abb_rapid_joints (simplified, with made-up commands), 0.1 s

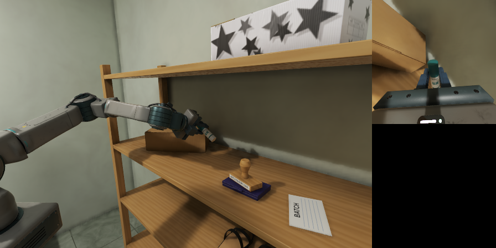R joints 13 75 -88 106 -35 -75 -147, 435 -583 122, 70 -62 -37, -13 -61 78, 24. Torso joints 418. Camera -342 -581 321, 97 8 -22, 7 -100 -4
MoveAbsJ [13.0,74.5,-88.4,105.5,-35.3,-74.9,-147.5], v10, fine, tool0;
g_MoveTo 24.0;
Set_torso [418.1];

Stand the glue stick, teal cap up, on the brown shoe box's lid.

MoveAbsJ [9.7,71.9,-86.5,108.7,-27.6,-74.1,-147.0], v200, fine, tool0;
g_MoveTo 19.9;
